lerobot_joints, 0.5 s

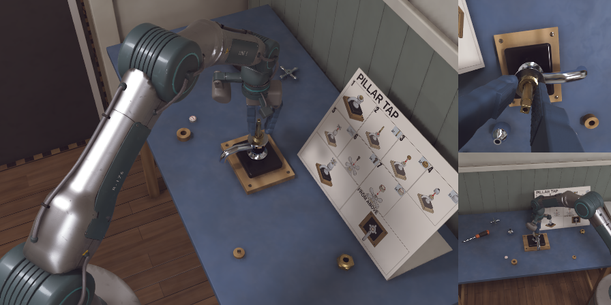R joints -13 52 76 0 51 -32, 683 144 962, 0 0 -100, -70 71 0, 24. Torso joints 270. Base. Camera -28 -489 2000, 45 46 -77, 71 -71 -1
{"j1.pos": -12.5, "j2.pos": 52.2, "j3.pos": 76.0, "j4.pos": -0.1, "j5.pos": 51.5, "j6.pos": -32.1, "grip.pos": 26, "t1.pos": 270.3, "forward.pos": 0.0, "left.pos": 0.0, "turn_left.pos": 0.0}

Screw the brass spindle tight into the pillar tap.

{"j1.pos": -11.8, "j2.pos": 51.8, "j3.pos": 76.9, "j4.pos": 0.0, "j5.pos": 51.1, "j6.pos": -95.9, "grip.pos": 26, "t1.pos": 270.3, "forward.pos": 0.0, "left.pos": 0.0, "turn_left.pos": 0.0}
